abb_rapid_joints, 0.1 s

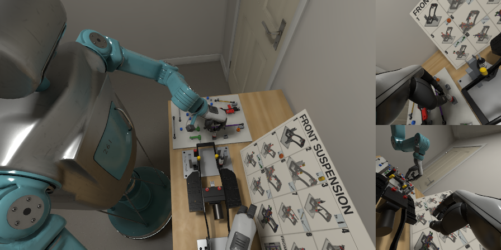R joints 29 31 -2 98 88 -70 -59, 529 -206 146, 35 44 -82, 29 78 55, 12, tips 15 33 124, 21 60 125, 4 60 125. L joints 48 26 -55 121 16 -107 69, 465 119 86, 0 0 -100, -98 -20 0, 3, tips 15 -34 124, 16 -60 125, 6 -44 71. Torso joints 324. Base. Camera 405 -289 732, -6 55 -83, 100 3 -6
T_ROB_R: MoveAbsJ [28.5,30.9,-2.1,97.8,88.0,-70.4,-58.9], vmax, fine, tool0;
T_ROB_R: g_MoveTo 12.1;
T_ROB_R: Set_thumb [14.8,32.8,124.3];
T_ROB_R: Set_index [21.5,59.7,125.1];
T_ROB_R: Set_middle [4.1,60.1,125.0];
T_ROB_L: MoveAbsJ [47.7,26.0,-54.7,120.6,15.6,-106.7,68.8], vmax, fine, tool0;
T_ROB_L: g_MoveTo 3.0;
T_ROB_L: Set_thumb [15.1,-33.8,124.2];
T_ROB_L: Set_index [16.0,-59.6,125.2];
T_ROB_L: Set_middle [5.9,-43.9,71.1];
Set_torso [324.4];
Set_base [0.0,0.0,0.0];

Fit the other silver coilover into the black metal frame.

T_ROB_R: g_MoveTo 11.9;
T_ROB_R: Set_thumb [15.0,32.9,123.8];
T_ROB_R: Set_index [21.5,59.9,125.2];
T_ROB_R: Set_middle [4.1,60.3,125.1];
T_ROB_L: g_MoveTo 0.0;
T_ROB_L: Set_thumb [15.4,-39.3,122.9];
T_ROB_L: Set_index [16.6,-54.9,123.9];
T_ROB_L: Set_middle [5.9,-43.9,68.7];
Set_base [0.1,0.2,0.0];
